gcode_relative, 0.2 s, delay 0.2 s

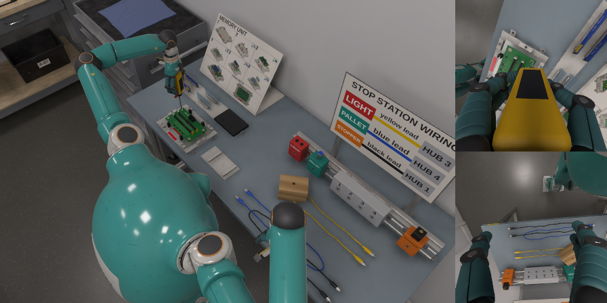R 170 -329 292, 1 0 -100, 0 100 0, 126, tips 0 -75 146, 12 74 147, -12 74 147. L 368 510 173, -1 -1 -100, 88 48 -1, 35, tips 0 27 145, 12 -26 146, -12 -25 146. Base. Camera -109 -533 1206, 34 50 -80, 79 -61 -4

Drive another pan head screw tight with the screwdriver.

T2 G91 G1 X0.1 Y0.3 Z5.9 A0.0 B0.0 C-3.2 S20.5
